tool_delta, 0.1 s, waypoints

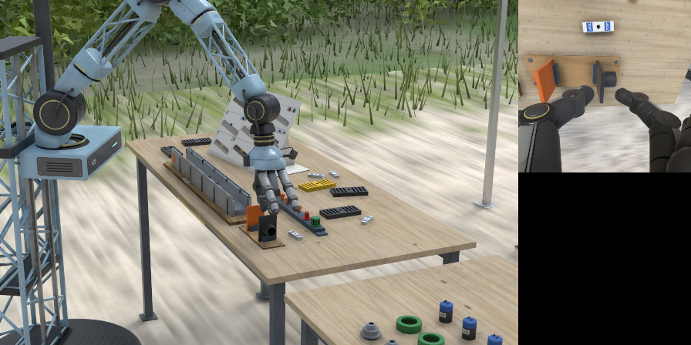R 23 811 2296, 6 99 -13, 39 -14 -91, 29, tips 0 -27 176, 30 125 157, 0 25 178, -30 125 157. Base. Camera 925, 0 30 96, 100 0 0

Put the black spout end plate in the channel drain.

R498497516500500499491t500505500i500500500m500496500r500500500 B500500501
